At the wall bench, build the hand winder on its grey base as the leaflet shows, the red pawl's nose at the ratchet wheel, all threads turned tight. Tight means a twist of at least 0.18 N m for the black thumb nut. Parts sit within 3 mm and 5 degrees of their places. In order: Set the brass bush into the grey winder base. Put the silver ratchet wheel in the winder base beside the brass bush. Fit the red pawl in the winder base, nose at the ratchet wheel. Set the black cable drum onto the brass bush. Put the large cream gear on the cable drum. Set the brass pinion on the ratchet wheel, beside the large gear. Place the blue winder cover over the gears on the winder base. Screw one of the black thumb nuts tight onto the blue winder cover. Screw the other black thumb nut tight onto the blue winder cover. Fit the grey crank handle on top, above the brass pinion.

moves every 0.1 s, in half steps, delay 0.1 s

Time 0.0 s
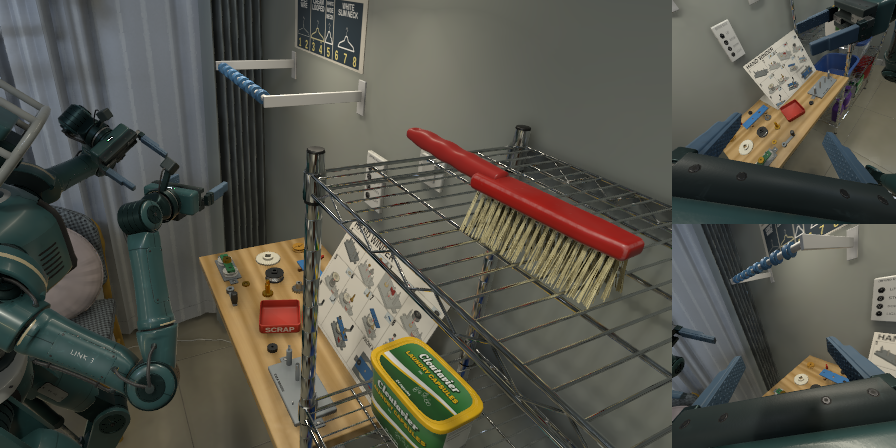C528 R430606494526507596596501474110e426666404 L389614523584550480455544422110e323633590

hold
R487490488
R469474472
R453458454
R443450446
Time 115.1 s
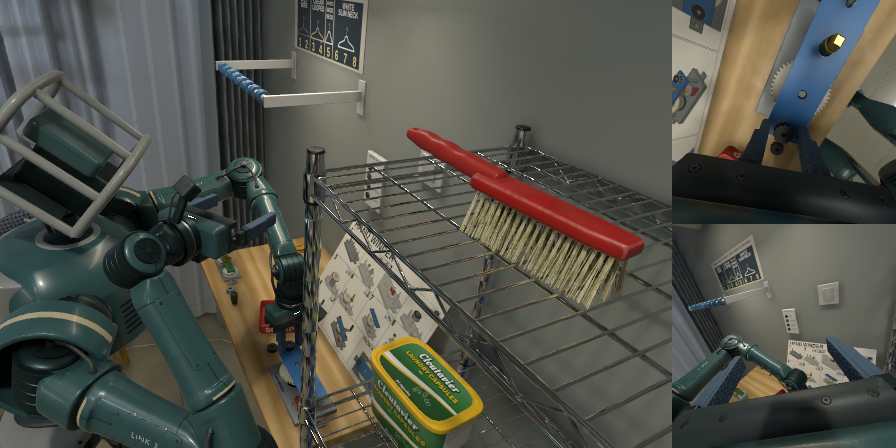C528 R467586424547507588588501453110e477641348 L482695460500600501427501432036e449614522

L498500501500388500500
L500500500501388502500e501484491
L501498497499390503500
L499498498499390503500
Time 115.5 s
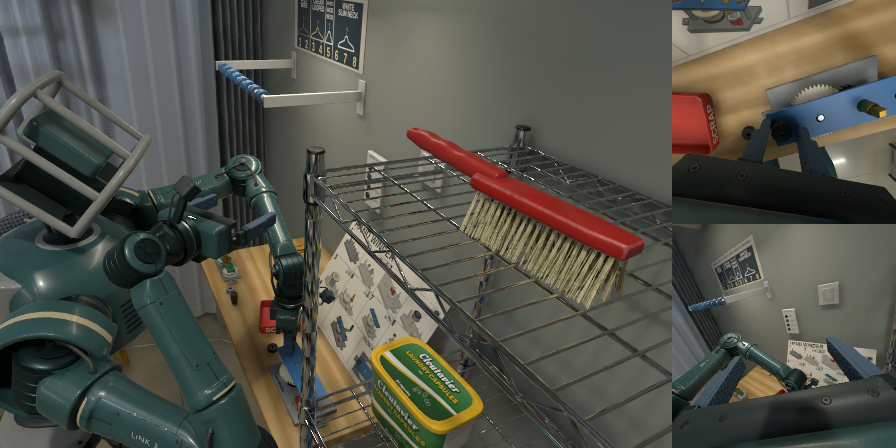C528 R467586424547507588588501453110e477641347 L482695460500600501512501401036e449611521

L500500500501390502500
L500500500501388502500e500482489
L500500500501388502500
L500500500500388500500
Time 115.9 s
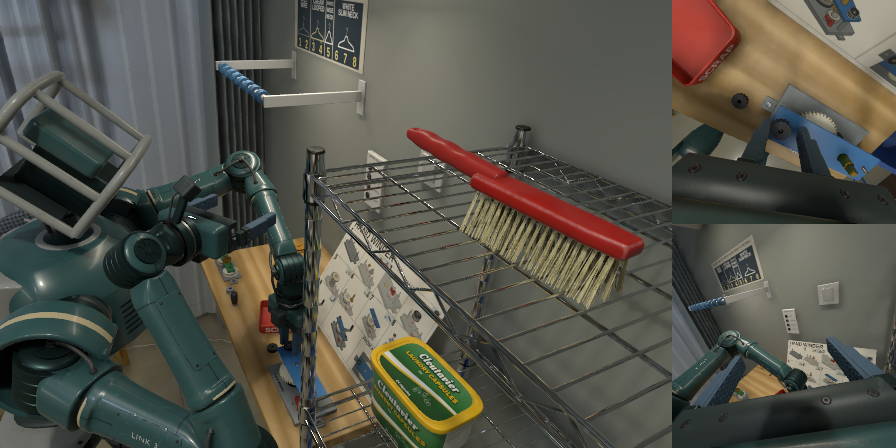C528 R467586424547507588588501453110e477641348 L482695460500600502582501443036e449608519

L499500498498390501500
L499500498499390503500
L500500500499414503500
L500500500500458500500
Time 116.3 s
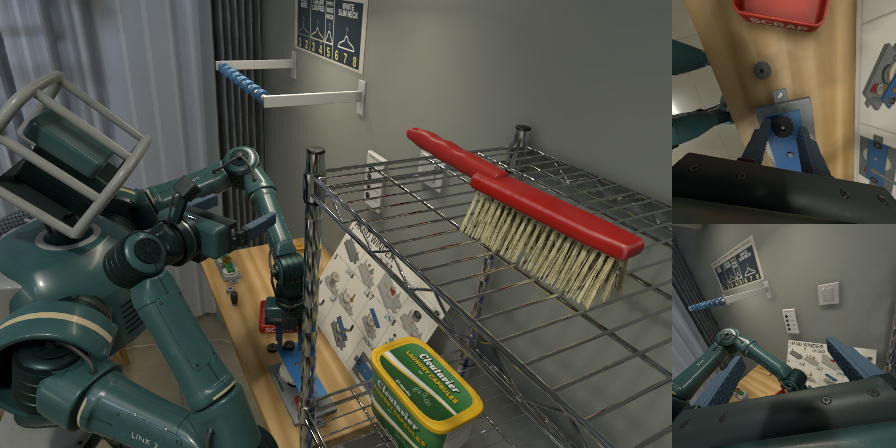C528 R467586424547507588588501453110e477641348 L482695460500600501599500515036e448605518

L500500500500490500500
hold
L500500500500500500464
hold
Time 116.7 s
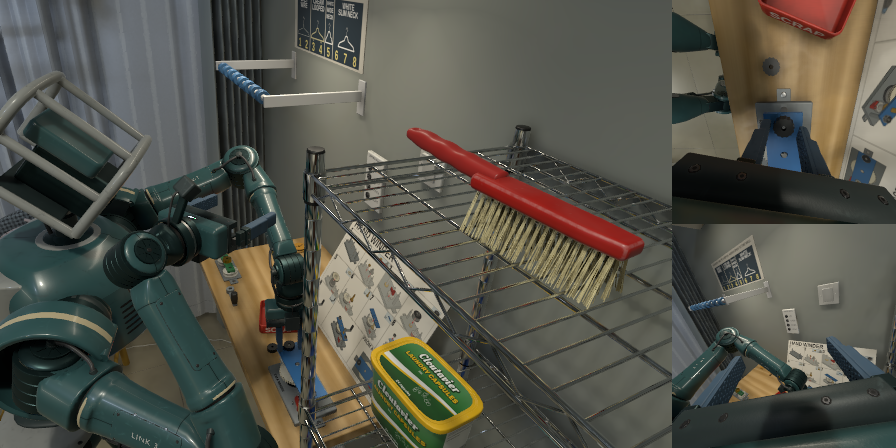C528 R467586424547507588588501453110e477641348 L482695460500600501598500520036e448605517

hold
hold
hold
hold
L503500501500524500500
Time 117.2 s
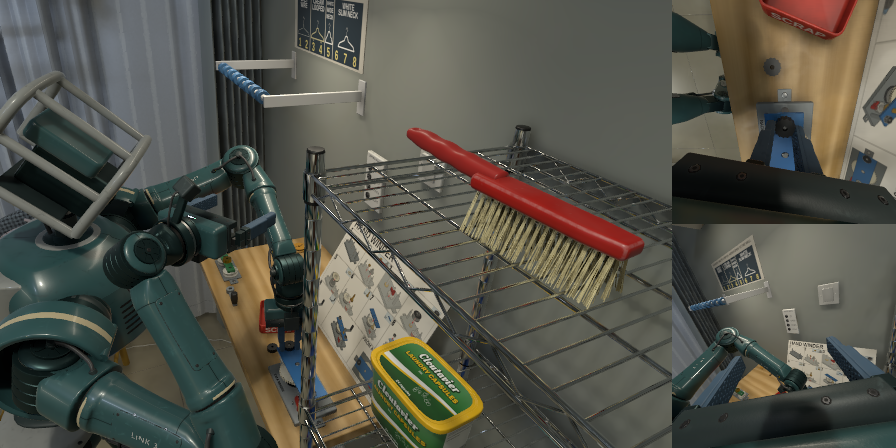C528 R467586424547507588588501453110e477641348 L482695460500600501598500520024e448605517

L503500501501566497500e501504502
L503500503501598497500
L505500502501606497500
L507500501501608497500
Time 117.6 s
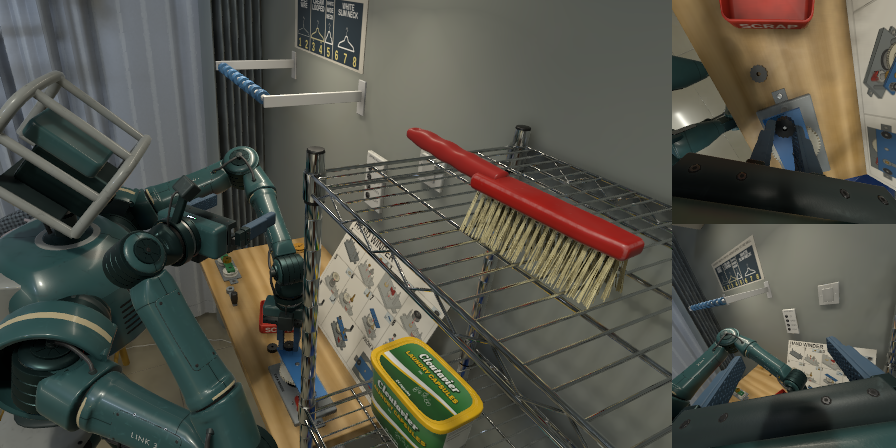C528 R467586424547507588588501453110e477641348 L481695460499600501595501469024e449607519

L510500503498610496500
L509500501498608496500
L511500500498608494500e499508507
L513500499498608494500
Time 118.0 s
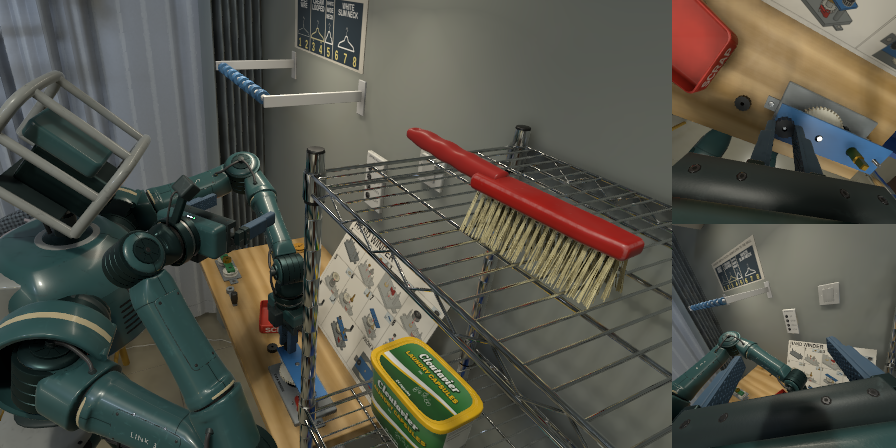C528 R466586425547507588588501453110e477641348 L481695460498600502552503415024e449610520

L512500497498610494500
L514500497498608494500
L513500495496608495500
L512500493496610495500
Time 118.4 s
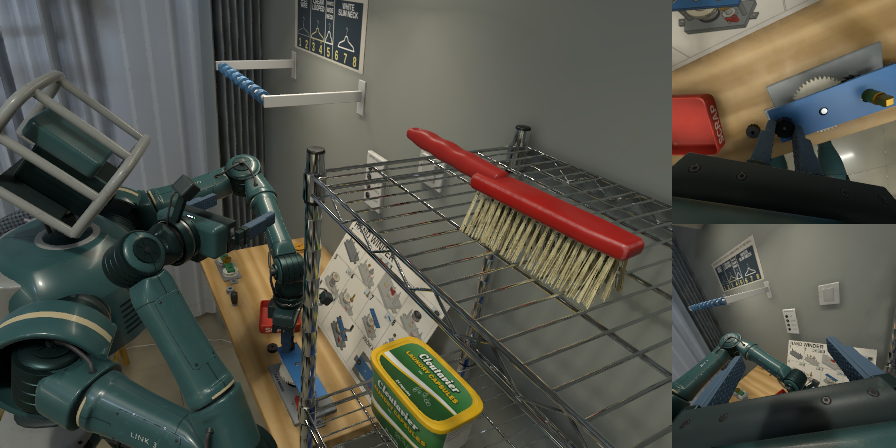C528 R466586425547507588588501453110e477641348 L481695461498600503475502403023e449612522

L511500491496608495500e501508502
L511500491494610496500e501508502
L511500489494608496500e500510504
L508500488494608496500e500512504
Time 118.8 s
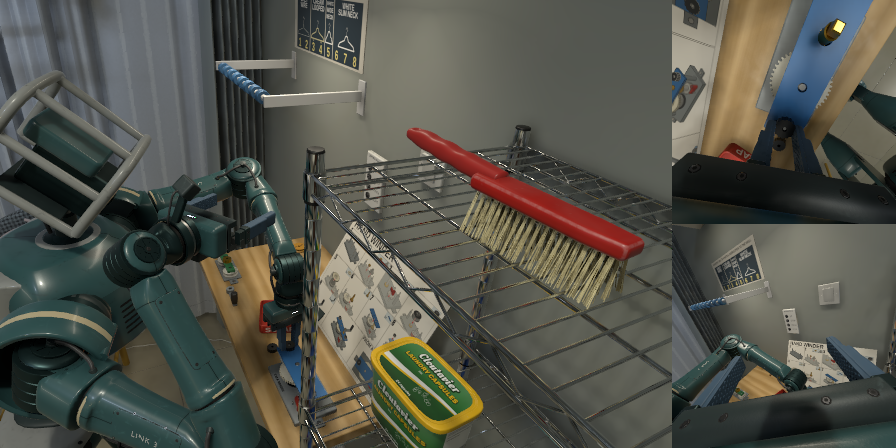C528 R467586425547507588588501453110e477641348 L481695461499600503413501451023e449614523

L508500488495610498500e500512504
L505500487495610498500e501508502
L504500488495608498500
L504500488495608498500
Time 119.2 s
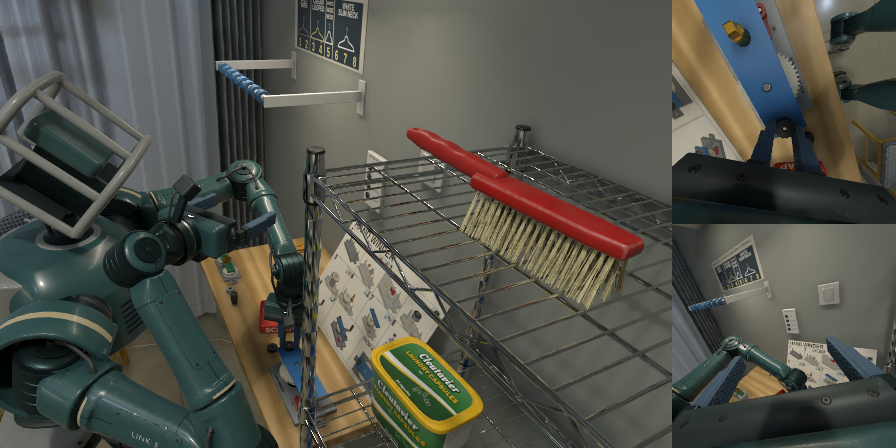C528 R467586425547507588588501453110e477641348 L482695461499600503408498538023e449616523

L502500488495610498500
L500500489495610498500
L498500490496610500500
L499500492497612499500e500502500
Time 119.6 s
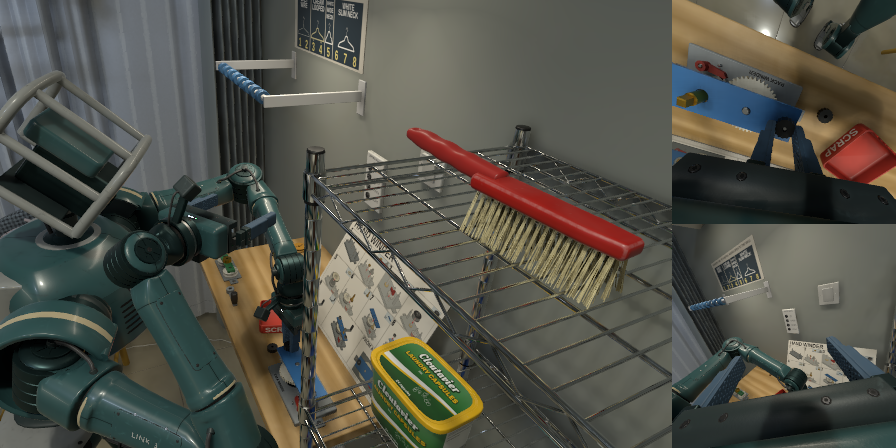C528 R467586425547507588588501453110e477641348 L483695461500600502453498588023e449618524

L498500494497614499500
L500500496499592498500
L500500496500546500500
L498500496
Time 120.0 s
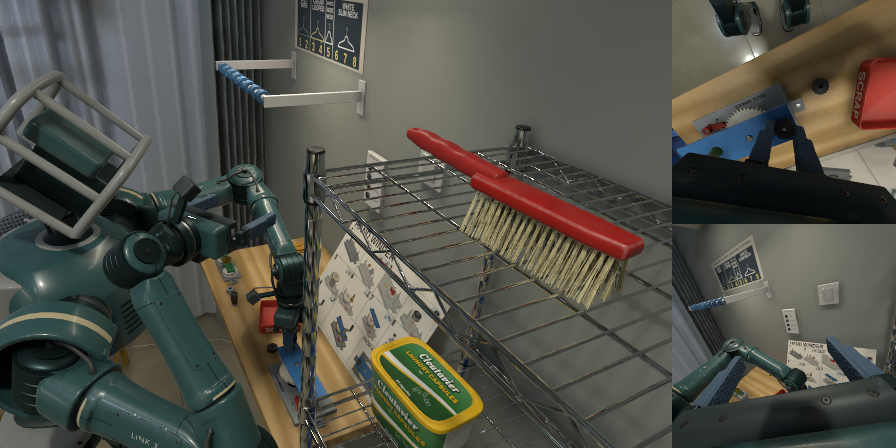C528 R467586424547507588588501453110e477641347 L482695460500600502525498597025e449619524

L499500498498504501500
hold
hold
L499500498499544498500
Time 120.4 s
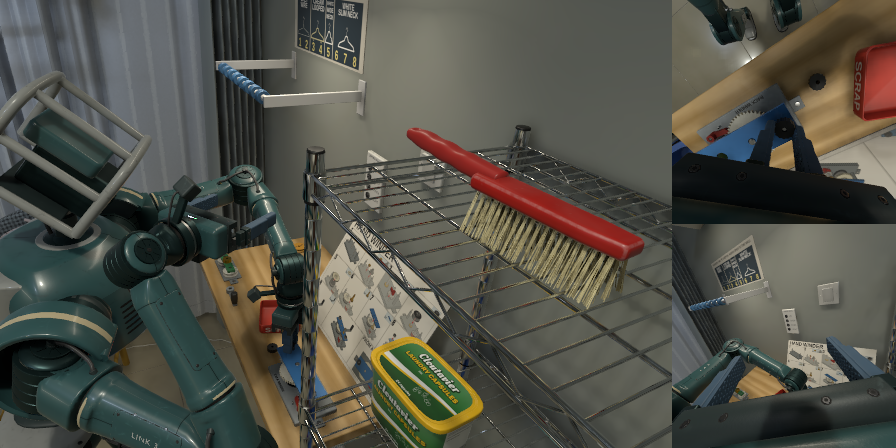C528 R467586424547507588588501453110e477641348 L482695460500600502531498595024e449620524

L499500498499580498500
L499500498500558500500
L500500500500524500500
hold
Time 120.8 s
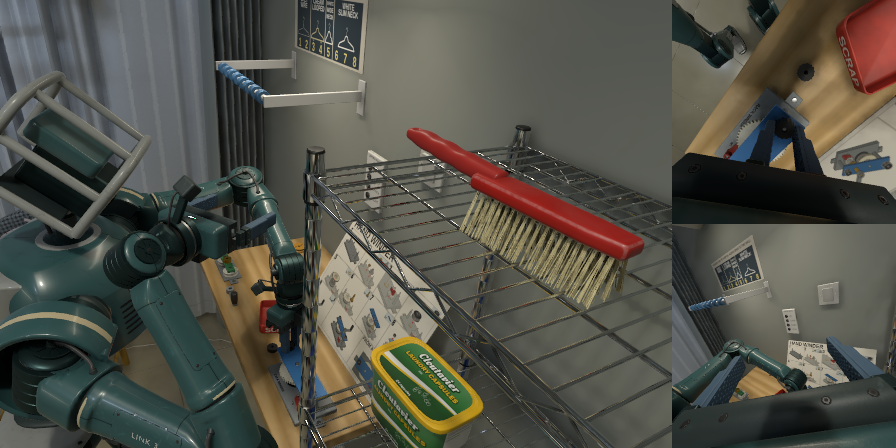C528 R467586424547507588588501453110e477641348 L482695460500600502563499578024e449621525

hold
L500500500500504500512
hold
hold
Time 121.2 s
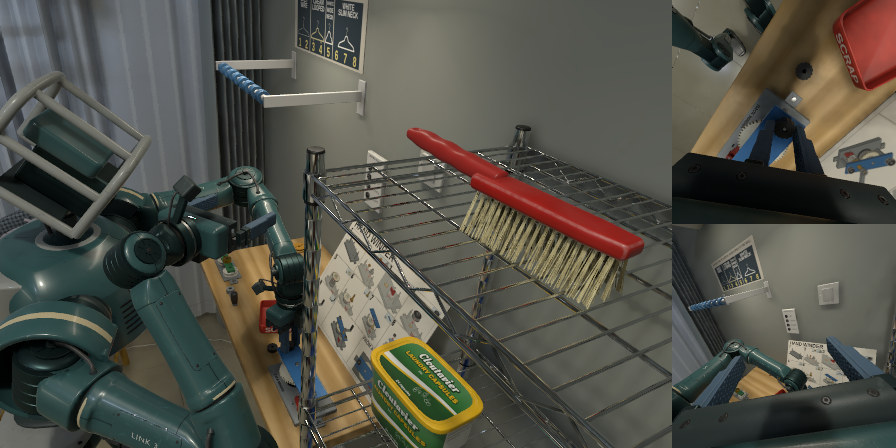C528 R467586424547507588588501453110e477641348 L482695460500600501564499577035e449621525

hold
L498486501500496500500
L496462502501486502500
L495456504502468506503
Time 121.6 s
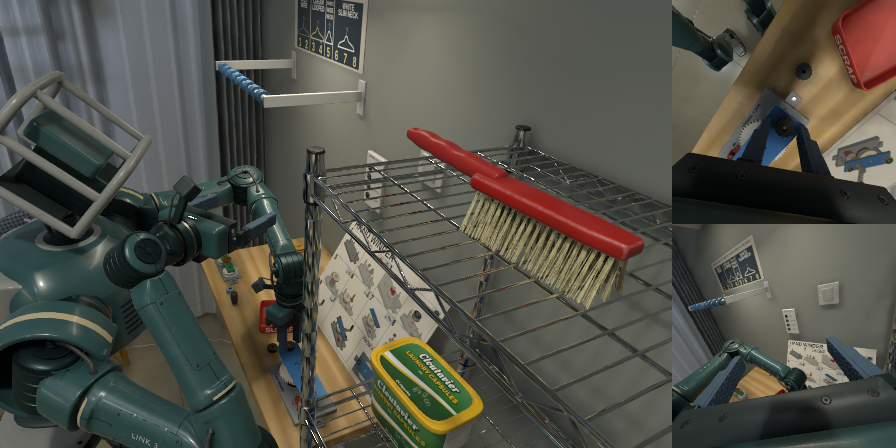C528 R467586425547507588588501453110e477641348 L482692460500600501562499578036e449620525

L492472507503446507500e496476500
L489488509504432509500
L489496509502428510500
L489500509500426511505
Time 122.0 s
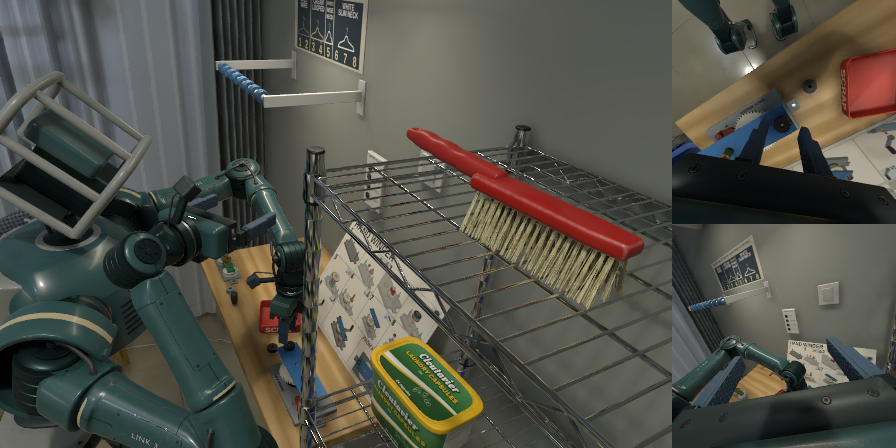C528 R467586424547507588588501453110e477641348 L480687461494600503525499597039e448616525

L490502506500426511500
L490502506500428511500
L490502506497428510500e488496518
L490502506495428509505e485496521
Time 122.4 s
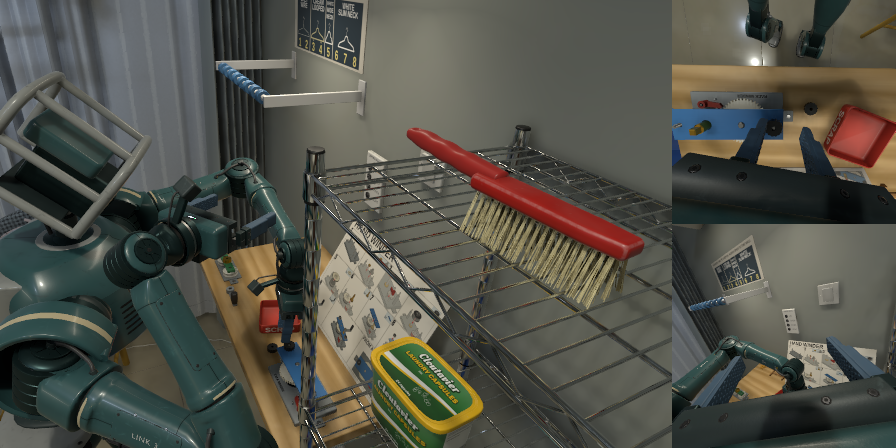C528 R467586424547507588588501453110e477641348 L478687463488599498470499595044e446616527

L492502506495428509500e482498525
L492504506495430509500e479500528
L493504505492428507500e477500529
L493502505492428506504
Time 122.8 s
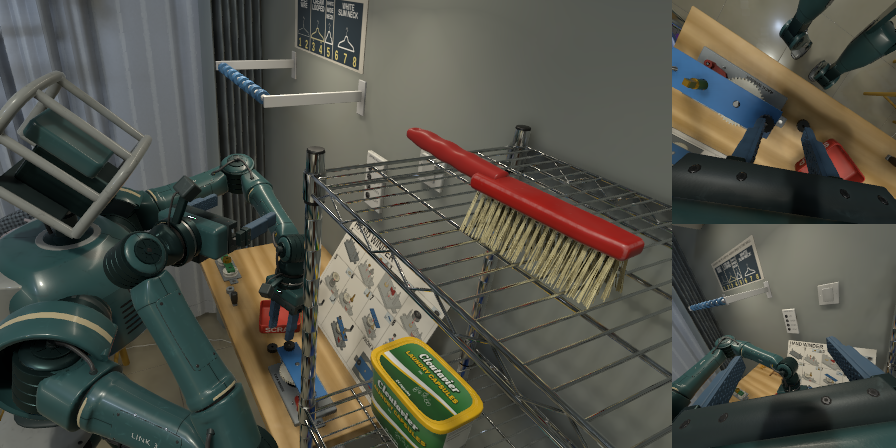C528 R467586424547507588588501453110e477641348 L476688464487598486425499566049e443615532

L493502505492428506500
L495504504491428504500
L496506506490428502500
L497506508490428502505
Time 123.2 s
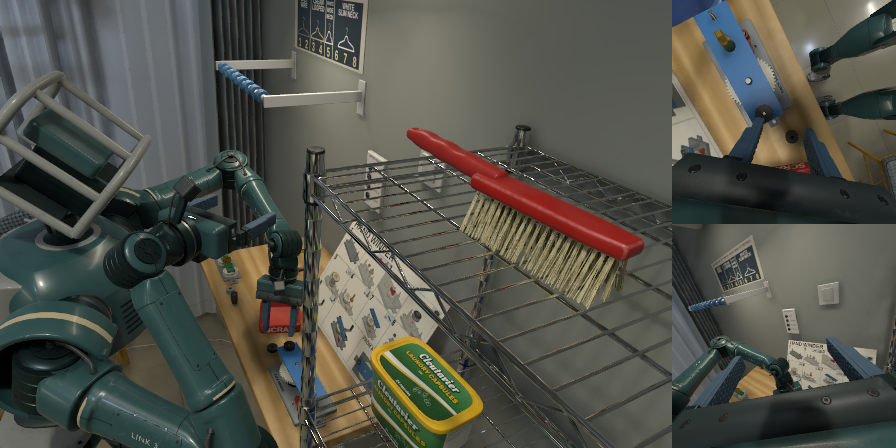C528 R467586424547507588588501453110e477641348 L474689465496597475402500518053e437615539

L497506508490428502500e472490522
L497506508491426499500
L497506510490428497500
L497508510490428497505
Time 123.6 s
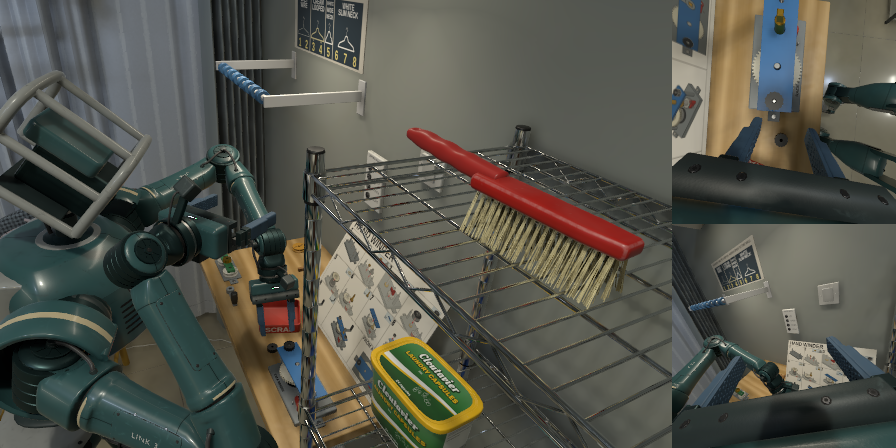C528 R467586424547507588588501453110e477641348 L474691467515594470409501458058e429614545

L498510512492428497500
L496510512494426496500
L495512513494426496500
L495514515495426493505
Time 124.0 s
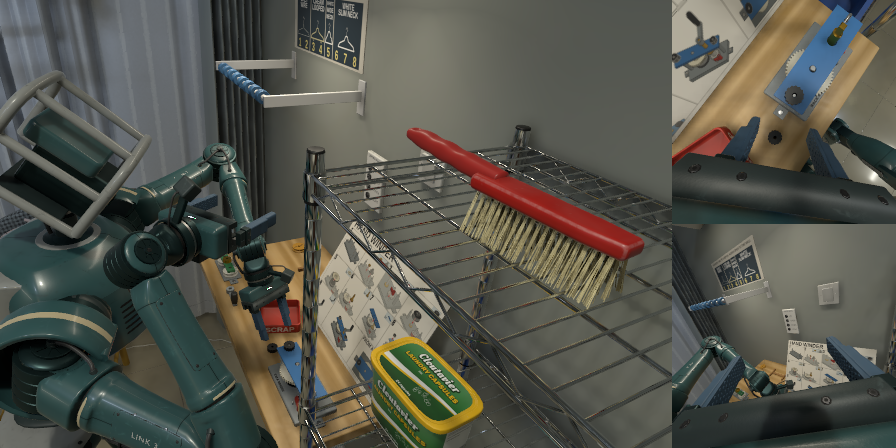C528 R467586424547507588588501453110e477641348 L473693470534592479445501417063e427615547

L498516516497428493500e520522490
L498522516497434493500e527522482
L496528512500444494500e530530483
L495522509500462496500e523526486
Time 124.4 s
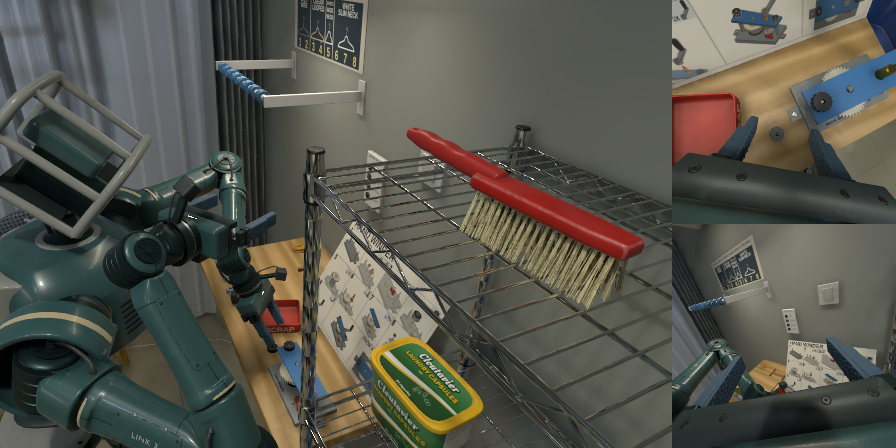C528 R467586424547507588588501453110e477641347 L472697473546589496490501401068e432621544

L497512503
hold
hold
hold
L497524503501498502474
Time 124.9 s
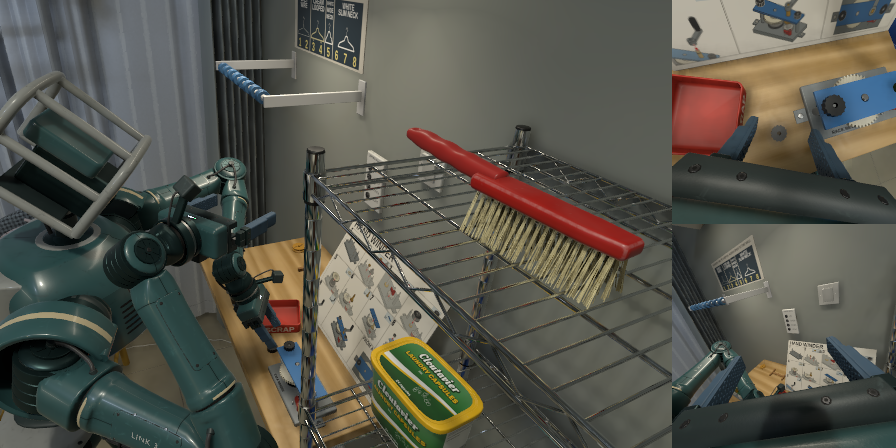C528 R467586424547507588588501453110e477641348 L472698473547588500497501400068e434622543

L493548505
L495556504
L497548503e507526495
L498528501
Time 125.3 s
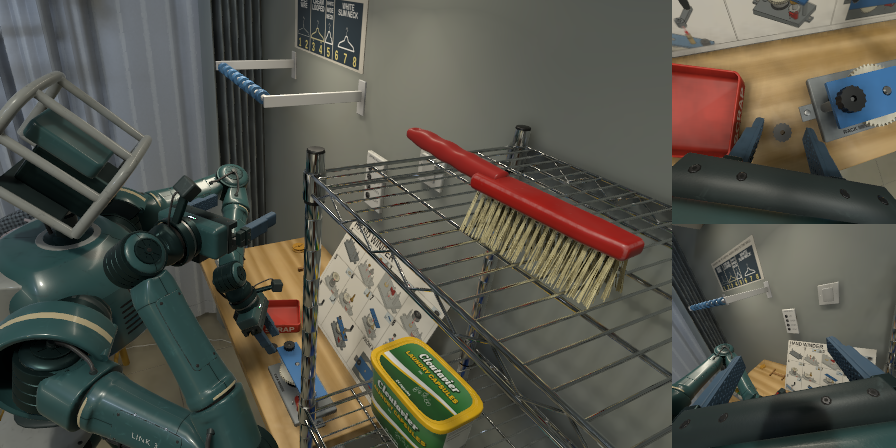C528 R467586425547507588588501453110e477641348 L471708474547588500498501400044e435629542

hold
hold
L500502500501500502460
L500502500501500502460
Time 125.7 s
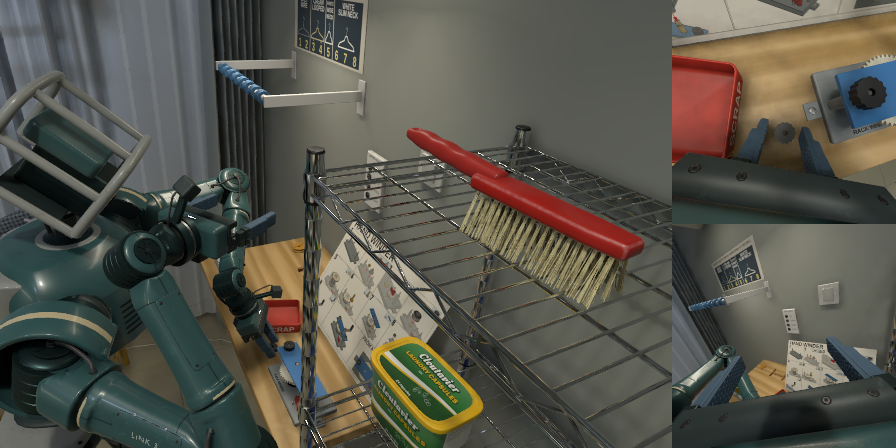C528 R467586425547507588588501453110e477641348 L471710474547588500498501400042e435629542

L501502502500500500460
hold
hold
hold
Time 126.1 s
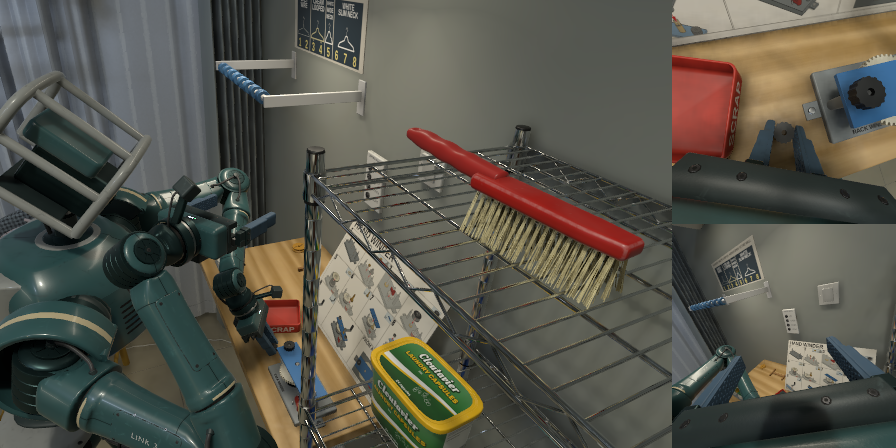C528 R467586424547507588588501453110e477641348 L471710474547588500498501400025e435629542

L501498502
L500478500
L502454499
L499446498
L499452498
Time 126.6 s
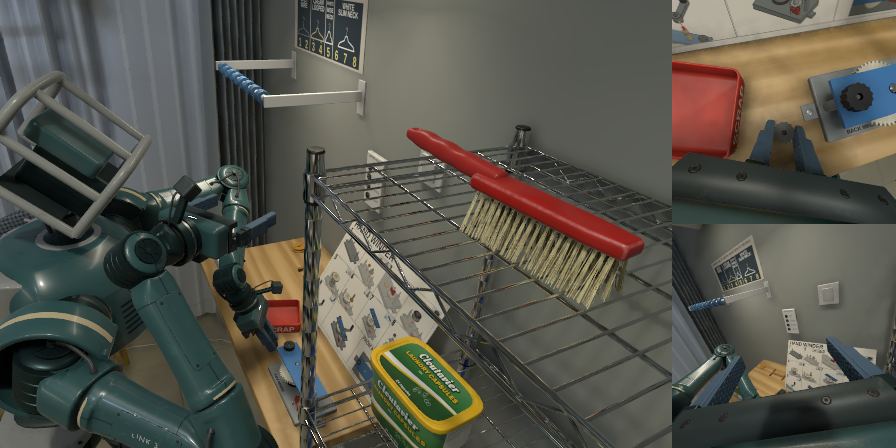C528 R467586424547507588588501453110e477641348 L471703474547588500498501400025e434625543

L500472500e496476502
hold
hold
hold
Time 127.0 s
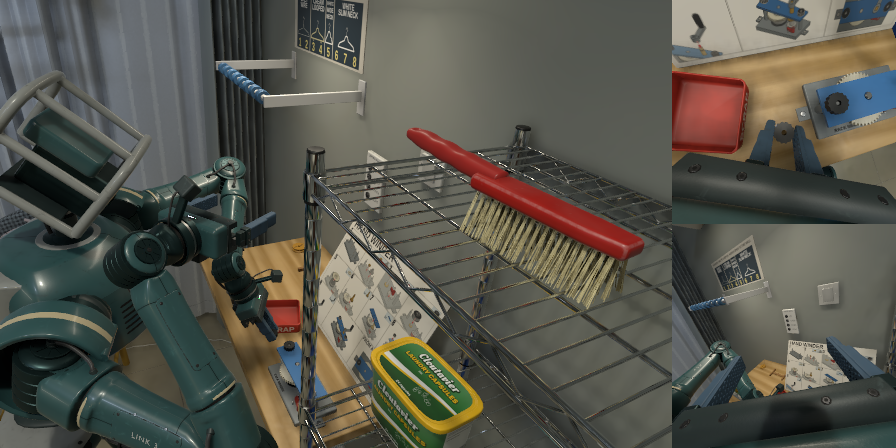C528 R467586424547507588588501453110e477641348 L471698474547589500498501400025e433622543

L510480483500496500500
L520458466500490500500
L531448448500486500500
L538450435500484500500
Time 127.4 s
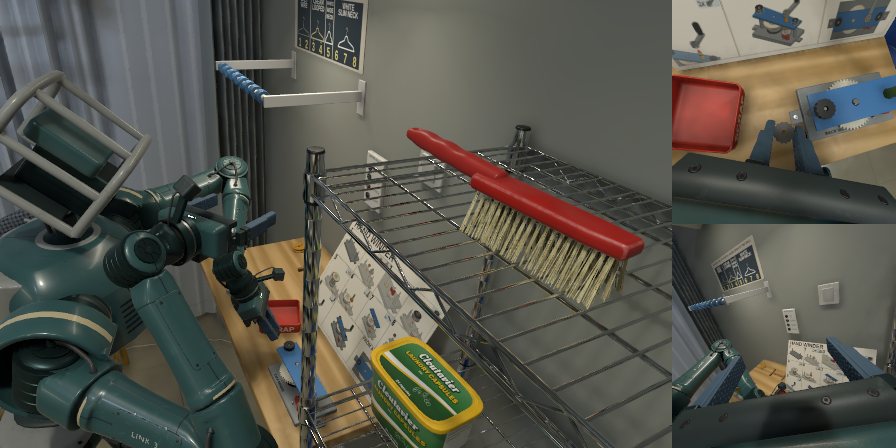C528 R467586425547507588588501453110e477641347 L474693469547588503503501400025e439619537

L543462426500482500500e558478420
L546474423499480498500e555482408
L549482419499480498500
L549484419500480500500
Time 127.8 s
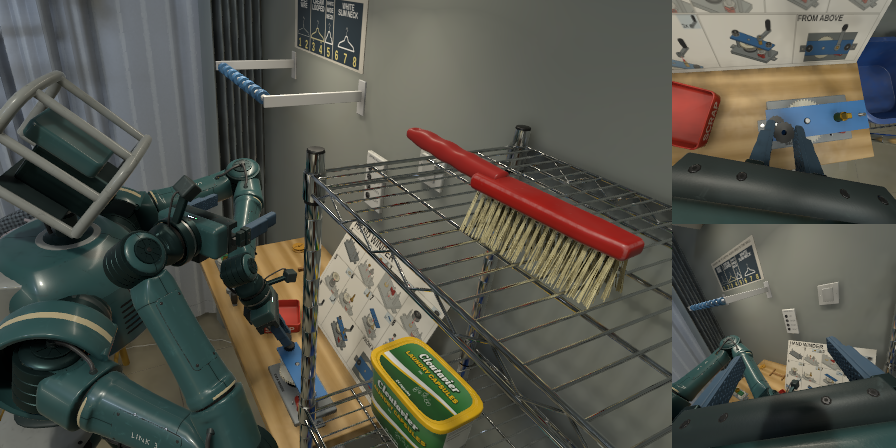C528 R467586424547507588588501453110e477641348 L484685453547588510517502402025e451615517

L547486420500480500500
L547490420499480498500
L548502422499480498500
L544514428499482498500
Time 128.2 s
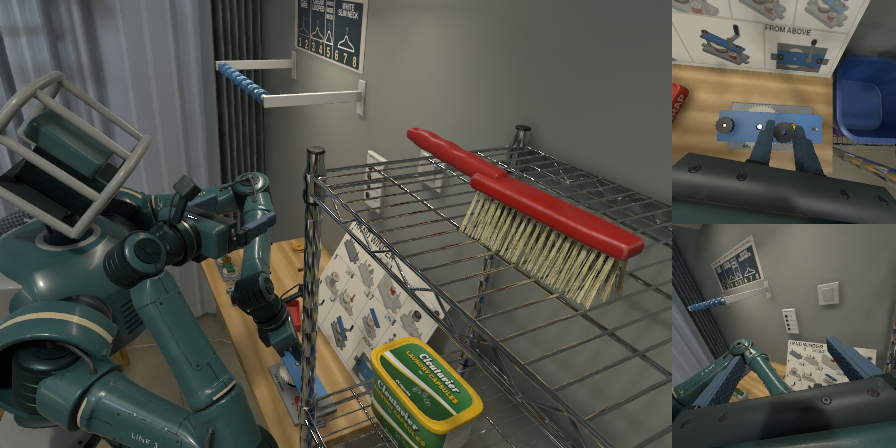C528 R467586424547507588588501453110e477641348 L494683435545588517532502405025e458617496

L531530450499488498500
L515542479499494498500
L505530496
L502510499
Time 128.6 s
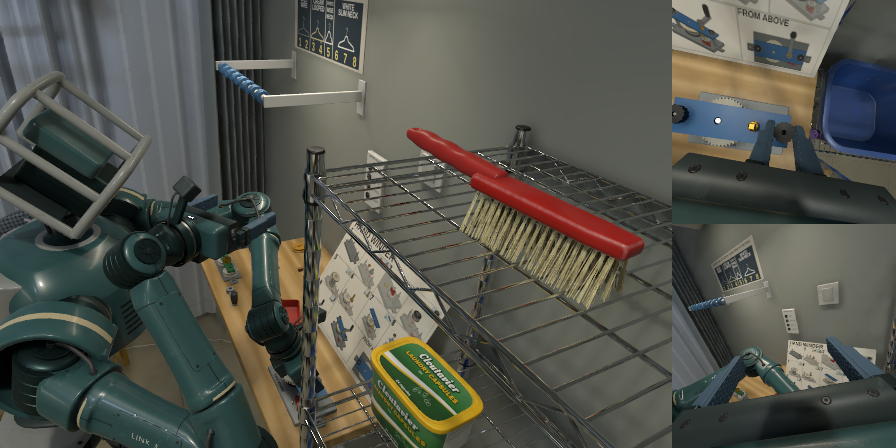C528 R467586424547507588588501453110e477641348 L500689426544587521540501408025e459623487

hold
hold
L499506503501500502500
L497510503501498502500
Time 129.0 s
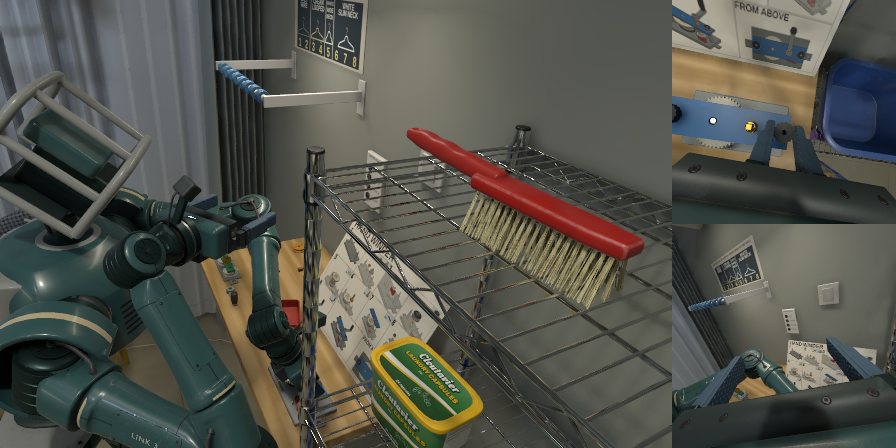C528 R467586424547507588588501453110e477641348 L500690426544587520540501408025e460623487

L498512501
L500512500
L500512500
L500510500
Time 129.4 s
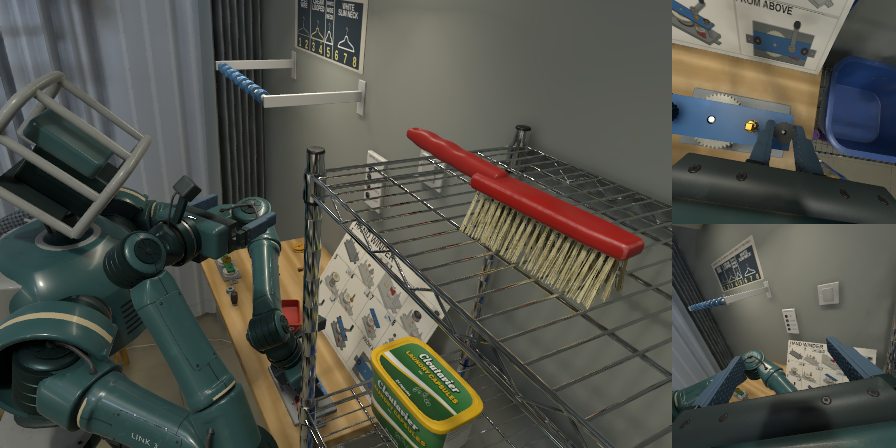C528 R467586424547507588588501453110e477641348 L500693426543588521541502409025e460624486

hold
L500502500
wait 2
L500502500
L500504500500504500500
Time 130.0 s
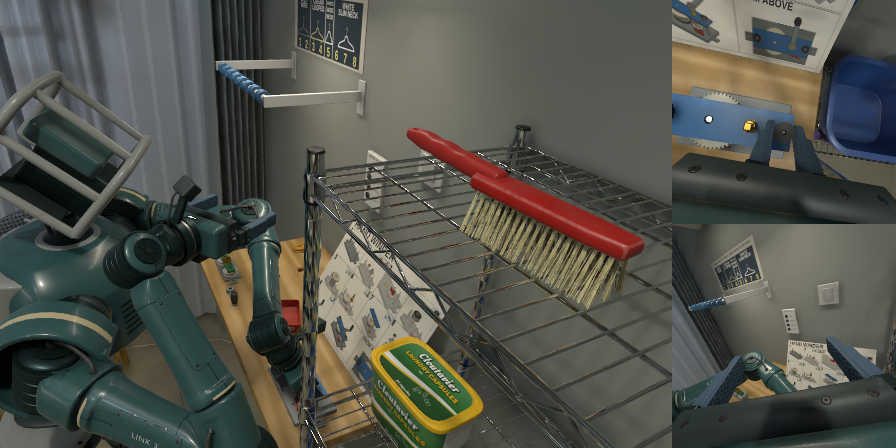C528 R467586424547507588588501453110e477641348 L500693426543588521541501409025e460625486

L500504500500518500500
L502504499500534500500
L502504499500556500500e497488540
L502504499500574500500
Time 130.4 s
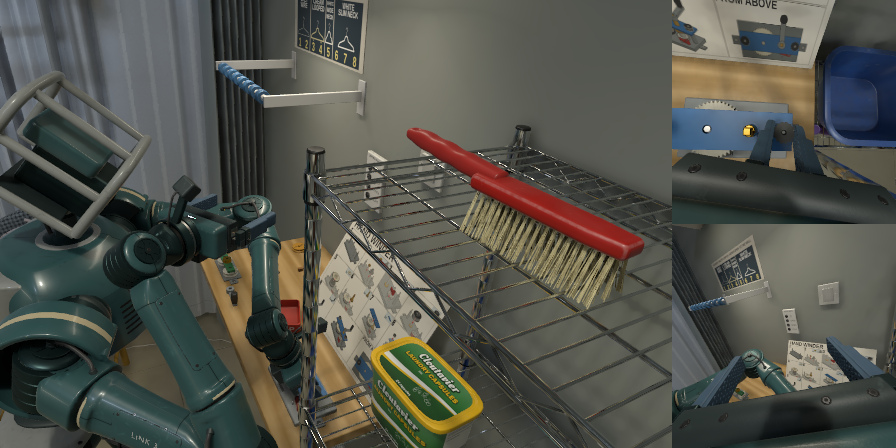C528 R467586425547507588588501453110e477641348 L500694426547588509517502401025e459623492

L502502499500582500500
L502502499500582500500
L502502499499580498500e487500557
L502500499499580498500
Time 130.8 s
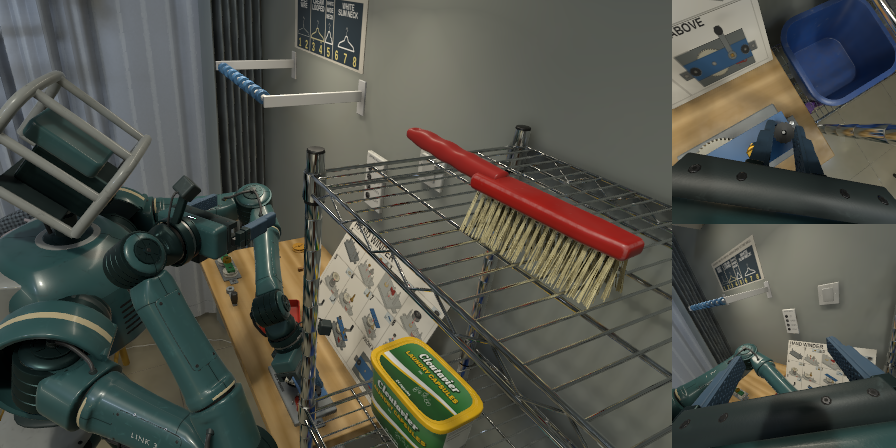C528 R467586424547507588588501453110e477641347 L499694425542589482457502410025e457623506

L502500499499578498500
L503500501499578498500
L504500500499576498500
L505500502499576498500
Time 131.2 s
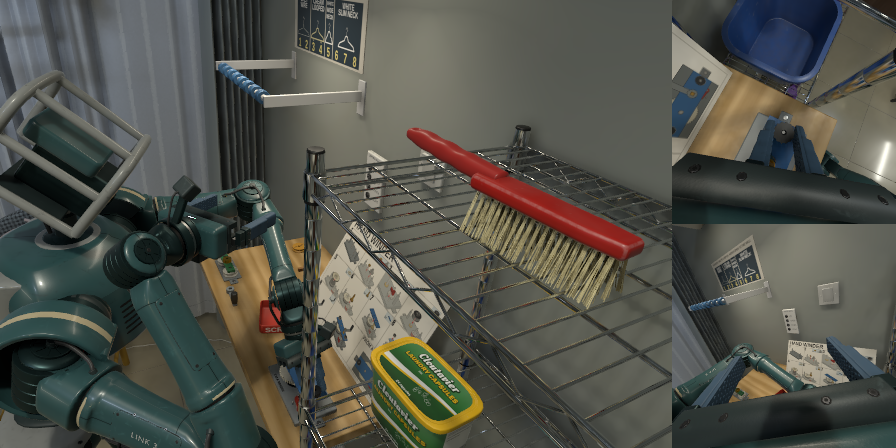C528 R467586424547507588588501453110e477641347 L498694425524589462414501449025e455626513

L505500502499578498500
L504500505499580498500
L504500505499580498500
L504502505499578498500
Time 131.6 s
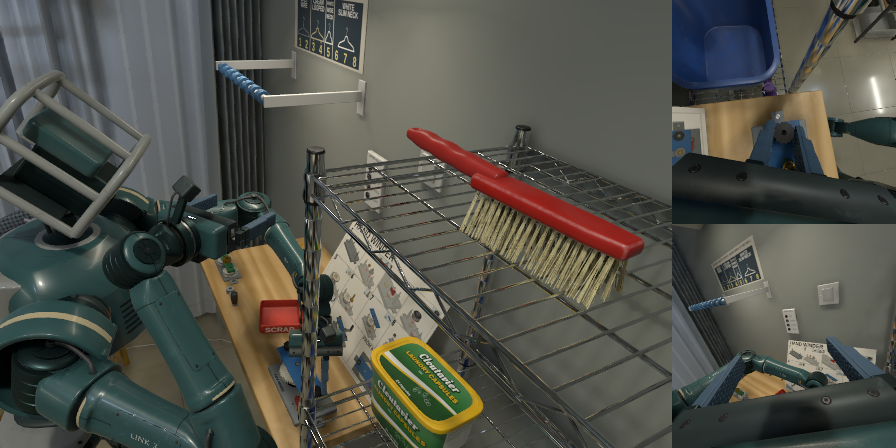C528 R467586424547507588588501453110e477641347 L498694425500589455400499499025e455632512

L504502505499580498500
L505502507499580498500
L505504507501580497500
L503504507501578497500
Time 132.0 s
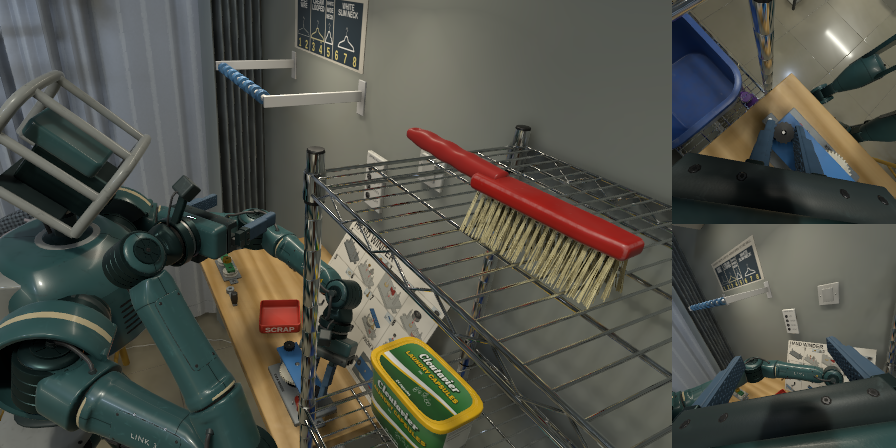C528 R467586424547507588588501453110e477641347 L497694425472589463418498557025e458638500

L503506507499566498500
L504506505499550498500
L504506505499530498500
hold
